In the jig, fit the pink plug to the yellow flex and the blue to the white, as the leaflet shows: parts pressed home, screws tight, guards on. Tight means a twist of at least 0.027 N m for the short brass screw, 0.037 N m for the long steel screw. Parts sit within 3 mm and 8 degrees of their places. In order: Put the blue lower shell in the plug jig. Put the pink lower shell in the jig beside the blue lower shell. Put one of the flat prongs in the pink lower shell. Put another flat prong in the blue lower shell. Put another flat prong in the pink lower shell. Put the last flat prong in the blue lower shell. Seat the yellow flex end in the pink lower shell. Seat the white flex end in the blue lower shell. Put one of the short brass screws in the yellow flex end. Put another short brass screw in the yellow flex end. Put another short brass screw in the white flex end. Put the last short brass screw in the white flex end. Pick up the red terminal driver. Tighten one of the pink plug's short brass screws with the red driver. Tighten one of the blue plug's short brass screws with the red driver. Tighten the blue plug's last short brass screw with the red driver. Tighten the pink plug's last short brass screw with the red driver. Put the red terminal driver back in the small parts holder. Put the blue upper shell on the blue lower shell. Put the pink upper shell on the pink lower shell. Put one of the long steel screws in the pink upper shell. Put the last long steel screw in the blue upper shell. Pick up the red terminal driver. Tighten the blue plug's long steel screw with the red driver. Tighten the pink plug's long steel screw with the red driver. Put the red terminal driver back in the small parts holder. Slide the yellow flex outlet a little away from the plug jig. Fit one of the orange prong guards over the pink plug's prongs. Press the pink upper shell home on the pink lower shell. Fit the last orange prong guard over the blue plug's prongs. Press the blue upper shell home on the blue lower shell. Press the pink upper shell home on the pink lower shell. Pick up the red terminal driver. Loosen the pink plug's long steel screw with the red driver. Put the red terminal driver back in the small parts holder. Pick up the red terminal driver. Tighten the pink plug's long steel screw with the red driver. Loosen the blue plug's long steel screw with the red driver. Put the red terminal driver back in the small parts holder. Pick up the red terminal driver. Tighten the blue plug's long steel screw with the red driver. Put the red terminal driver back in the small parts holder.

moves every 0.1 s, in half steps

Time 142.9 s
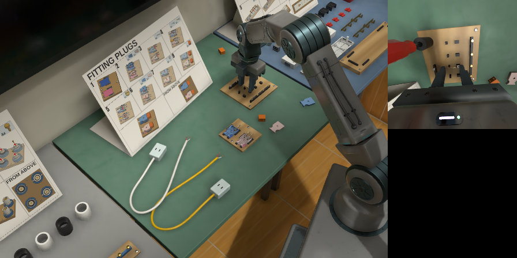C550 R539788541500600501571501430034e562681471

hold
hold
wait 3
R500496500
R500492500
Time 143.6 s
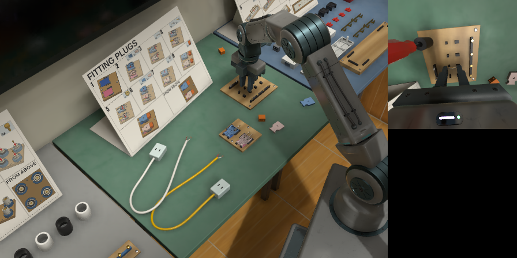C550 R539788541500600501571501430023e562681471

R500486500
R499480497500502500500
R496472488500514500500
R492468472500530500500
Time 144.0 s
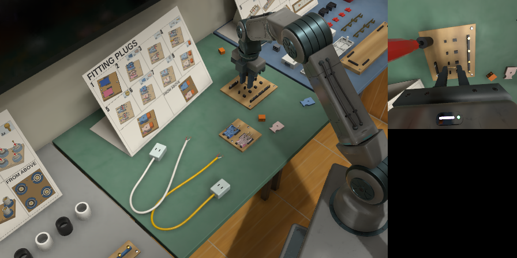C550 R538783539500600501567501425023e562679469

R484474446500556500500
R478484425500580500500
R473492409500598500500
R471496402498608499500
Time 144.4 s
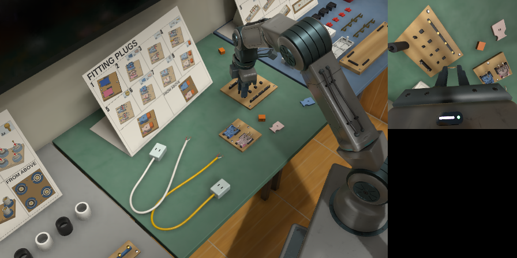C550 R534780524500600501514501401023e558673456

R471500398498612499500
R470502400501608498500
R474508412501596498500
R480516428500578500500
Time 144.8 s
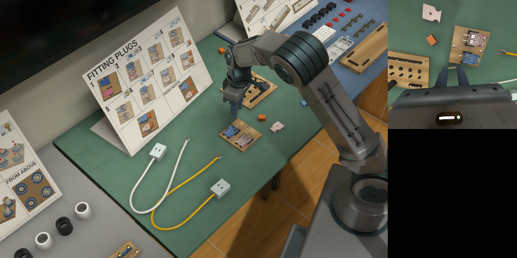C550 R528781506500600501451501413023e553669440

R488524454500552500500
R494526475498528499500
R497518491498512499500
hold
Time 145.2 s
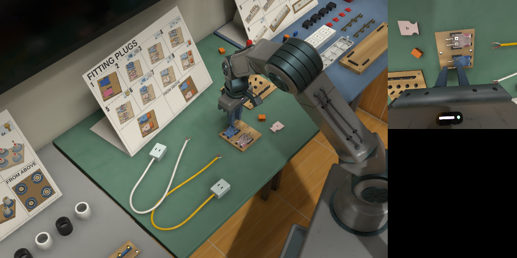C550 R526785500500600500430500429023e549671436

hold
hold
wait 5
R500508500
R500516500
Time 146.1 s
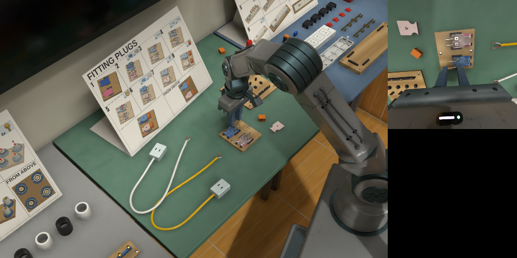C550 R526786500500600500430500428023e549671436

R500518500
R500514500502500501500
R502510501
R502510501
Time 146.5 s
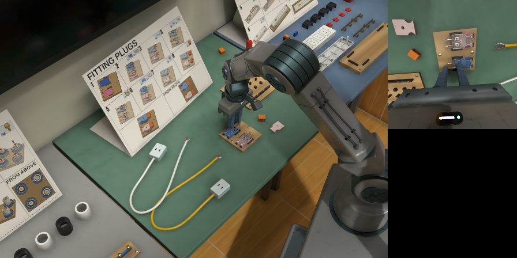C550 R526789500500600501430501428023e548672437

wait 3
R500504500
R500506500
hold
hold
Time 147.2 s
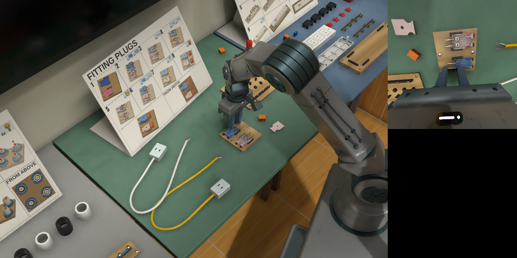C550 R526789500500600501430501428023e548672437

hold
R500504500
R500500500
hold
R500498500
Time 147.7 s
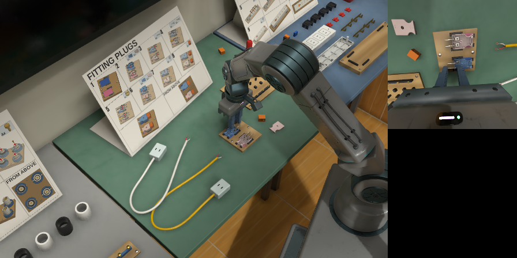C550 R526789500500600501430501428023e548673437

hold
hold
R500498500499500502515
R500498500499500502507
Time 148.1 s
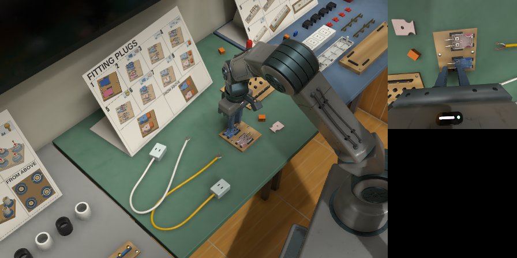C550 R526789500500600501430501429024e548672437

hold
hold
hold
R500496500
R500490500
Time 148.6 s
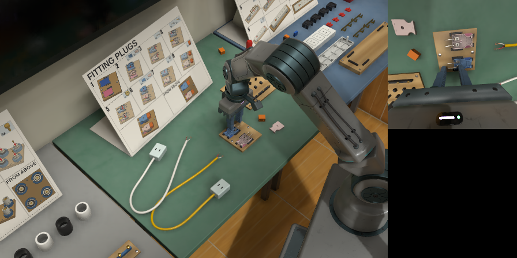C550 R526789500500600501430500428030e548672437

R500484500
R496476499500492500500
R491466495500478500500
R482462490500454500494
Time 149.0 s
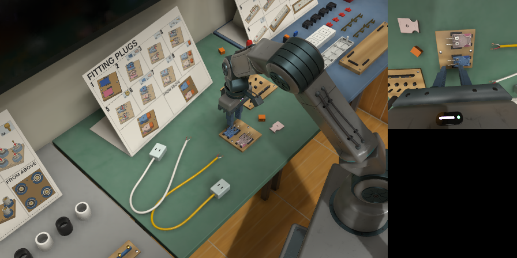C550 R525784499499600501435500424030e550670435

R472470482500424500500
R463482477500402500500
R458492475500392500500
R458498475500390500500
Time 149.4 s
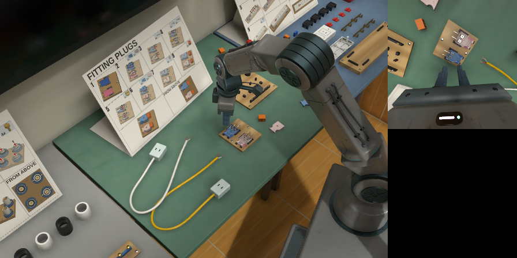C550 R518780495499600501492501400024e554667435

R458500475500390500500e511496516
R458498475500390500500e511498518
R458496475500390500500
R458498474500388500500
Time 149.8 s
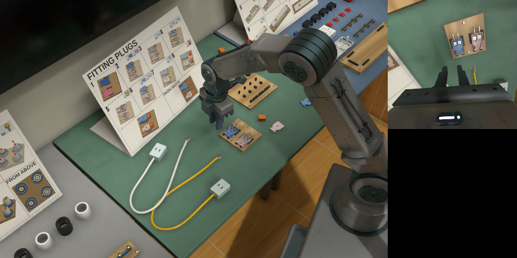C550 R511779491500600501558501418024e556667438

R458498474500388500500
R458498475500390500500
R458498475498390499500
R460498474498390499500
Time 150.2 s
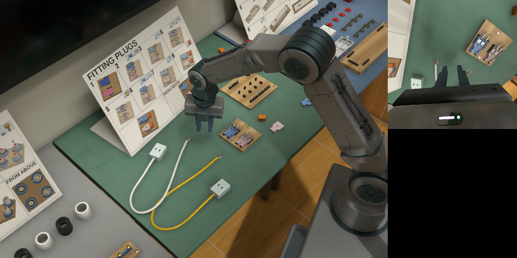C550 R501779485500600501600500493024e556668441

R460498474500388500500
R458498475499388502500
R458500475500388500500
R459500476500394500500
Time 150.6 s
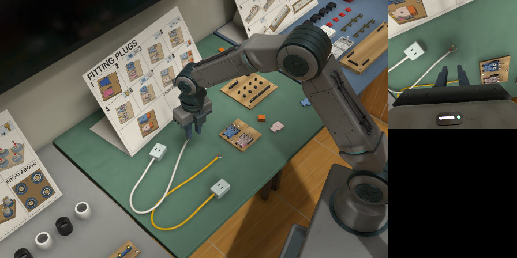C550 R492779480500600501574500567024e555669445

R464500475500402500500
R470504482500422500500
R478506489500446500500
R489508494500470500500
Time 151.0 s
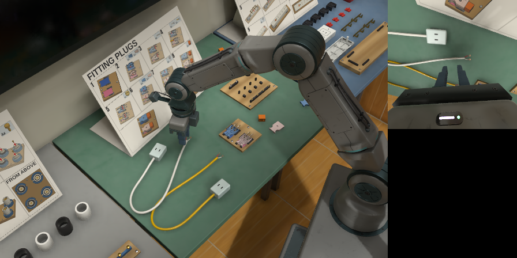C550 R486779476500600501527499596024e554672448

R496504499500486500500
hold
hold
hold
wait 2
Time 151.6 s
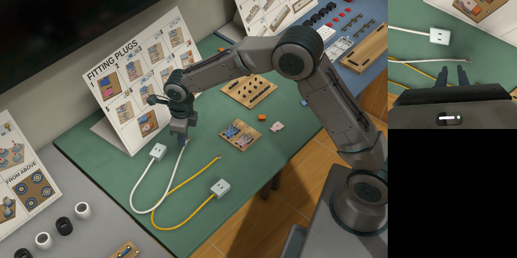C550 R485780476500600501521499598024e553673448

hold
R510502495500488500500
R521504488500474500500
R536506480500454500500
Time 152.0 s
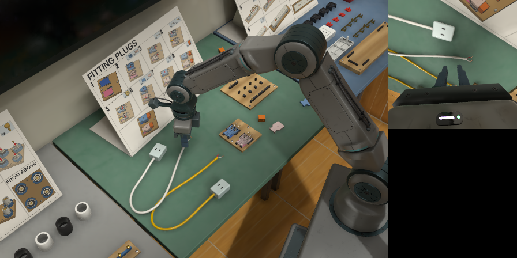C550 R488780474500600501509499600024e555672448

R546510475499436502500
R561512469500418500500
R566514465500410500500
R562514466500416500500
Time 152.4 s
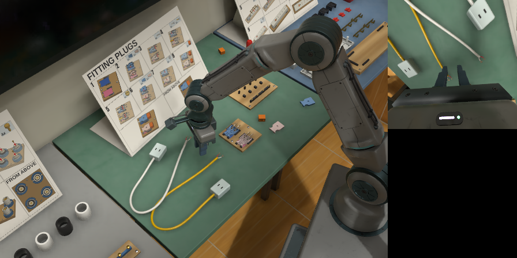C550 R500783468499600501453499588024e563667449

R551516473498432499500
R533520482498454499500
R518522489500474500500
R508514494500488500500
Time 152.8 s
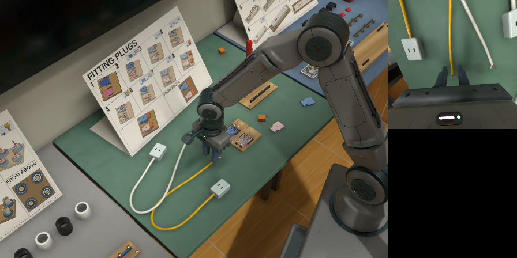C550 R506787464499600500429499570024e566665450

hold
hold
hold
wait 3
R502514501
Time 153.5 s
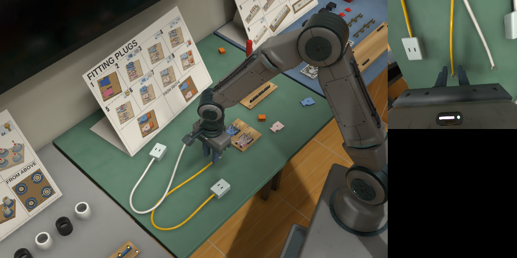C550 R506788464499600500429499570024e566665451

R502526501501502498500
R502530501
R499524502
R500516500
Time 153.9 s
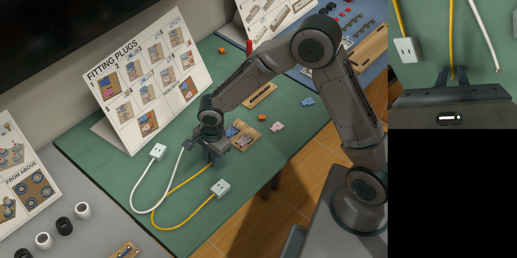C550 R507793464500600500429500571024e563668452

R500510500
hold
hold
R500500500500500500476
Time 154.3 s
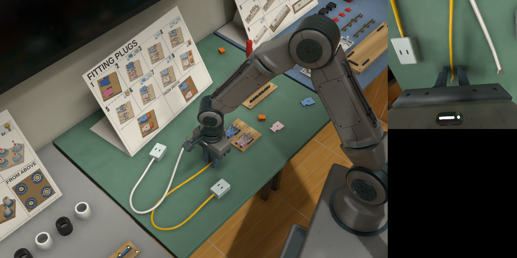C550 R507794464500600500429500571024e562668452

hold
hold
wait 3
R500492500
R502484501
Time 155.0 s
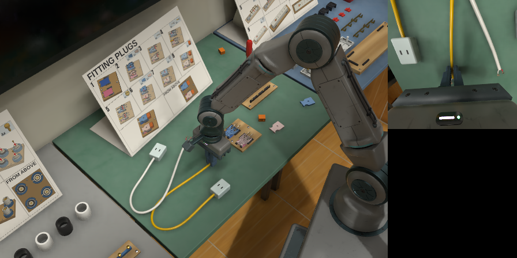C550 R507794464500600500429500571006e563668452

R512468508
R524460516
R543464529
R558478540
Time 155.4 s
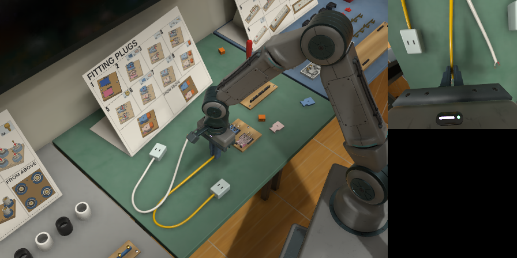C550 R511787467500600500429500570006e569664451

R567490545
R565498545
R553506537
R537510527
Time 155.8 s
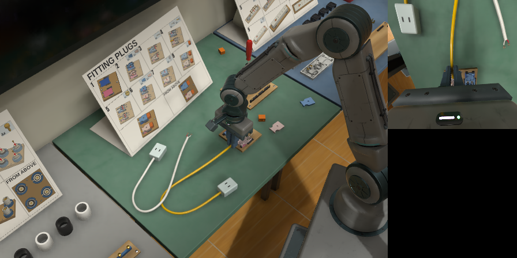C550 R523786475500600500429500571006e577661452

R521508513
hold
hold
hold
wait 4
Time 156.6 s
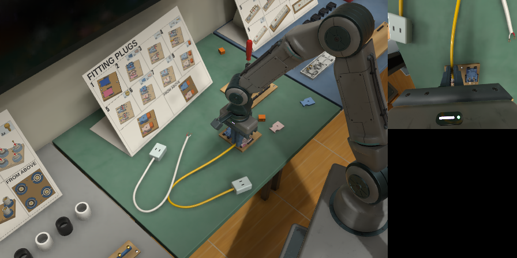C550 R527787478500600500429500571006e578661453

hold
R500510500500498500500
R500518500
R500516500500498500500
hold
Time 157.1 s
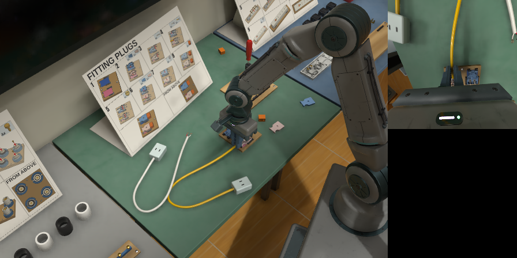C550 R527789478500600500428500570006e577662454

hold
hold
R500502500
R502504501
R502506501
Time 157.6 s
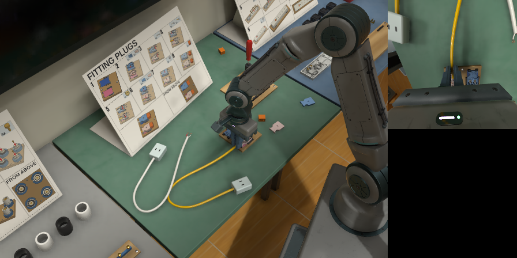C550 R527790478500600500428500570006e577663455

R500506500
hold
R500504500
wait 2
R500502500
R500500500
R500498500
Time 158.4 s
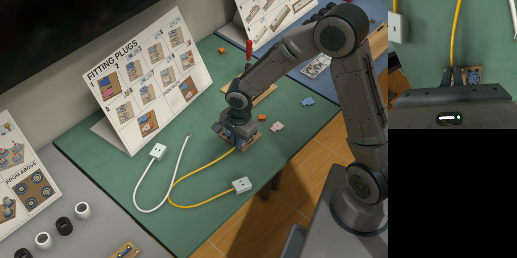C550 R527790478500600500428500570006e576663455

hold
hold
R500498500500500500514
R500498500500500500507
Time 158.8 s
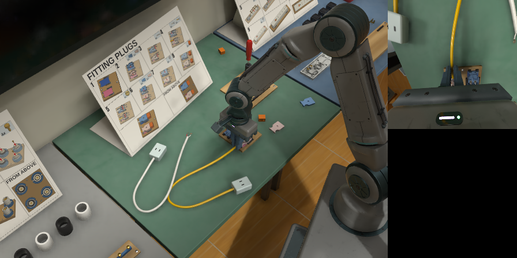C550 R527790478500600500428500570006e576663455

hold
hold
R500496500
R500488500
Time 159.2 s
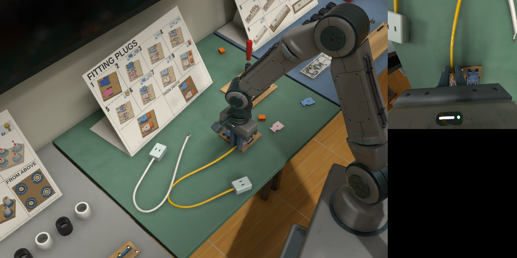C550 R527790478500600500428500570013e577663455

R496474499
R488460498500496500500
R467456498500488500511
R439464494500478500500
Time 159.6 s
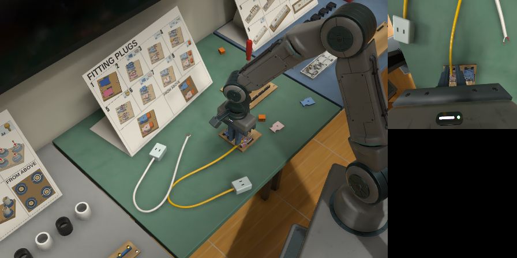C550 R524783477500600500426500567024e579661452

R420478493500472500500
R416490491500472500500
R432500494500476500500
R453506495500484500500
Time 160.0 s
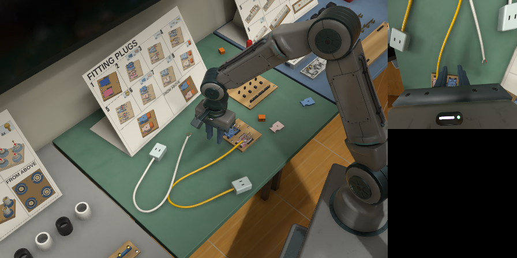C550 R508780476500600500415500552024e572665455

R475506498499490502500
R490504499
hold
R500500500
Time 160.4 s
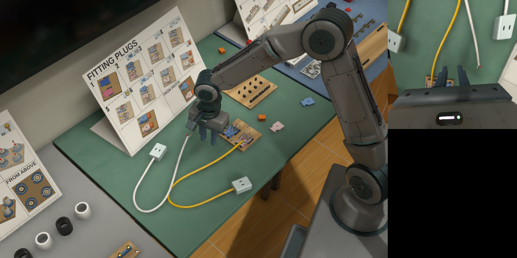C550 R505781476500600500412500548024e570666456

hold
hold
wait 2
R487502506500496500500
R470506513500492500500
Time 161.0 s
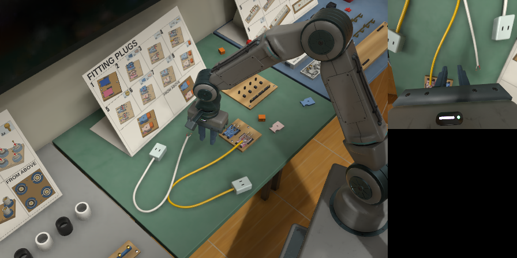C550 R503781477500600500412500547024e569667457

R451512522501488498500
R441516527500484500500
R436520529502482501500e459548535
R439524526502484501500
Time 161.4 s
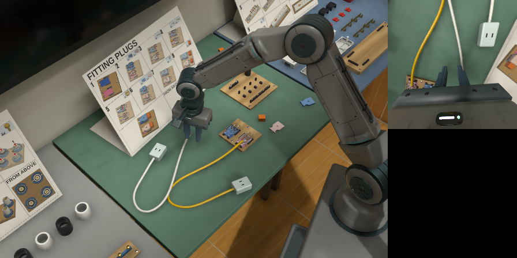C550 R491785482500600501407500537024e562675463

R456526519500490500500
R473522510500494500500
R490512505
hold
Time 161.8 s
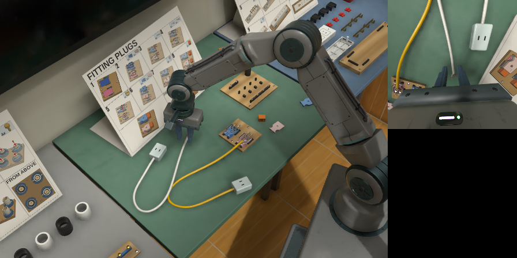C550 R486789484501600500406500533024e557681466

hold
hold
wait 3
R500512500500498500500
R500522500
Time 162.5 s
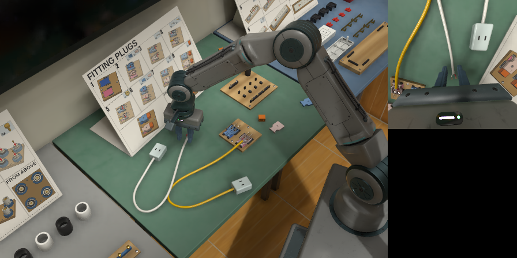C550 R486790484500600501405500532024e557681466

R500526500
R500520500
R500514500
hold
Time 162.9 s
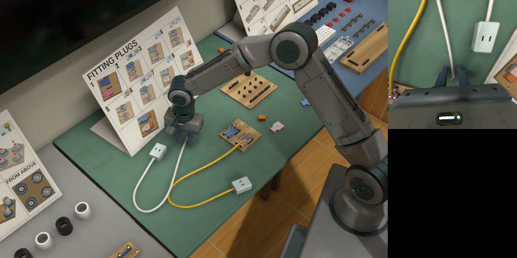C550 R486794484500600501405500532024e555683467

R500502500
R500502500499500502476
hold
R500500500500500500500
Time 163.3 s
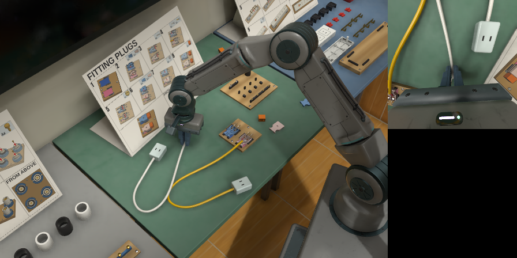C550 R486794484500600500405499532006e555683467

hold
hold
hold
R500492500
R500484500
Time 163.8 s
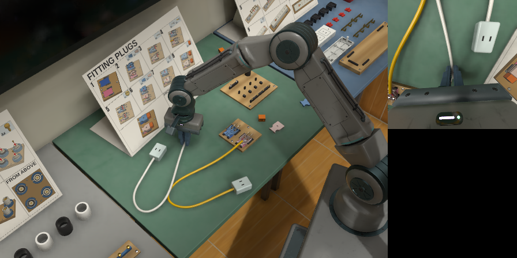C550 R486794484500600500405500532006e555683467

R503466499
R506450500500502500500
R516438501500506500500
R530438504500512500500
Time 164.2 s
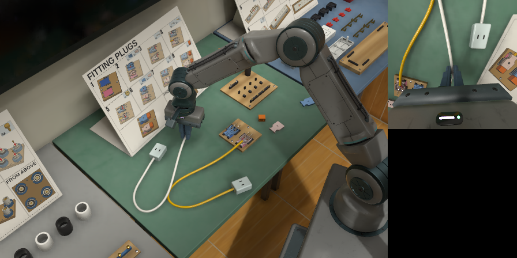C550 R488784484500600501406500534006e559678465

R547448505500520500500
R559460507500526500500
R567476507500528500500
R571490509498530499500
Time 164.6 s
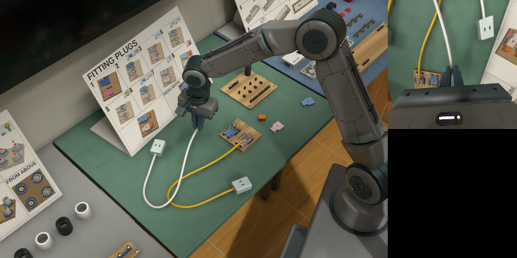C550 R499776485499600501413499549006e569669460

R573504507498530499500
R571516509501530498500
R563532506501526498500
R549546506500520500500
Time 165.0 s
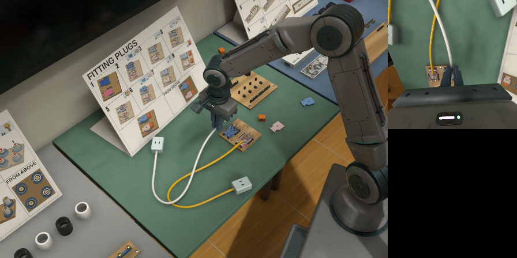C550 R513779487500600501425499566006e575665457

R530548504500512500500
R514538502500506500500
R503522499
R500508500
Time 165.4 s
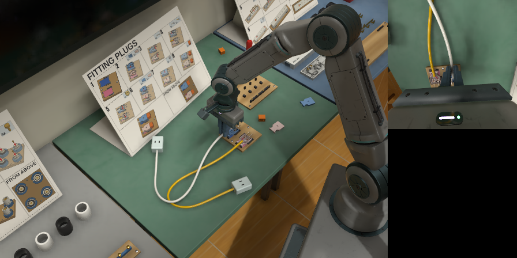C550 R517787487500600501429499570006e574666460

hold
hold
R500500500
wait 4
R502510501500502500500
R502518501500504500500
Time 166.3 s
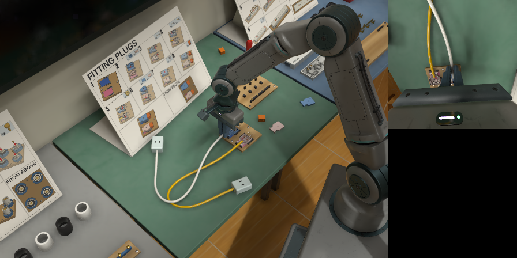C550 R518788487500600501429499571006e574667460

hold
R500504500
hold
hold
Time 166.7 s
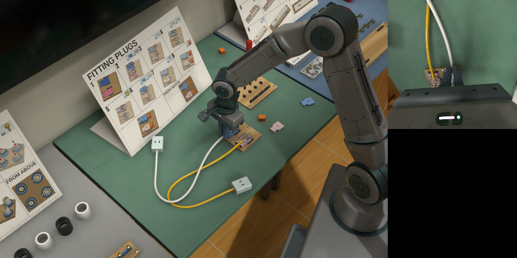C550 R517789487500600501430499571006e573667460

R499504502
R499506502
R499506502
R499504502
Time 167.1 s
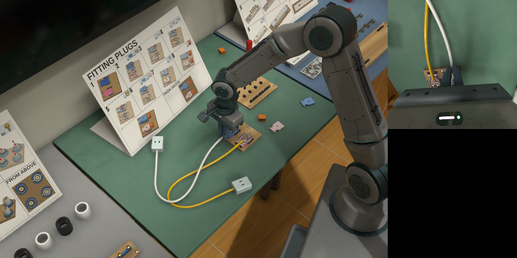C550 R517790488500600501430499571006e572668461

R500504500
R500504500
hold
hold
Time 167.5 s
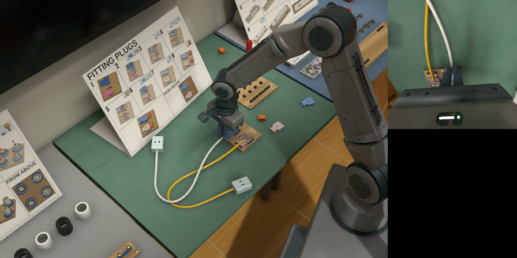C550 R517791487500600501430499571006e572668461

hold
R500500500
hold
R500498500
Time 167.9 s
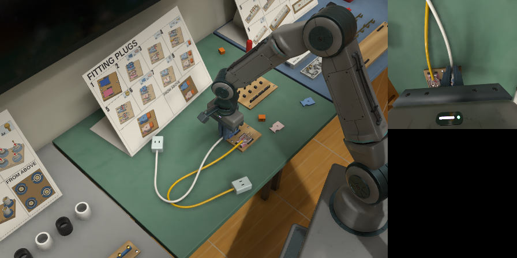C550 R517791487500600501430499571006e572668461

hold
hold
R500498500500500500514
R500498500500500500507
